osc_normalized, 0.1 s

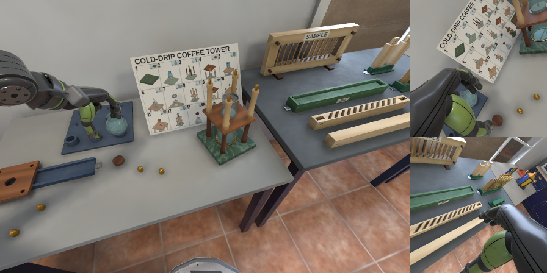R 521 -522 1091, -1 0 -100, 76 -64 0, 96, tips 15 -12 123, 21 106 124, 4 106 125, -13 107 122, -28 104 102. L 445 268 951, 0 -1 -100, -96 26 -1, 60, tips 15 -9 124, 24 -84 125, 6 -84 125, -10 -40 66, -21 -39 59. Base. Camera 100 1 1303, 66 1 -75, 2 -100 0

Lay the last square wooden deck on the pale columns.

[0.000, 0.000, 0.000, 0.000, 0.000, 0.000, -1.00, 0.000, 0.000, 0.000, 0.000, 0.000, 0.000, 0.000, 0.000, 0.000, 0.000, 0.000, 0.000, 0.000, 0.000, 0.000, -0.010, 0.138, -0.051, 0.006, 0.001, 0.055, -0.25, 0.000, 0.000, 0.000, 0.000, 0.000, 0.000, 0.000, 0.000, 0.000, 0.000, 0.000, 0.000, 0.000, 0.000, 0.000, 0.000, 0.000, 0.000]
